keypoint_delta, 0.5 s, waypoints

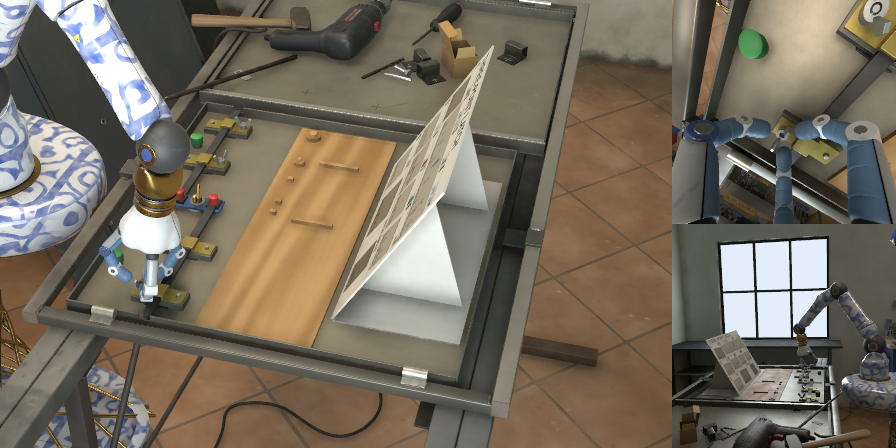R -279 1099 1284, -20 98 -3, 95 19 -26, 29, tips 0 -25 133, 18 11 133, -18 10 132. Base. Camera 2024, 1 61 80, 100 -1 0

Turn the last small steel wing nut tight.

R491496501505505501528501499t500496500i505503500m495503500 B500500500
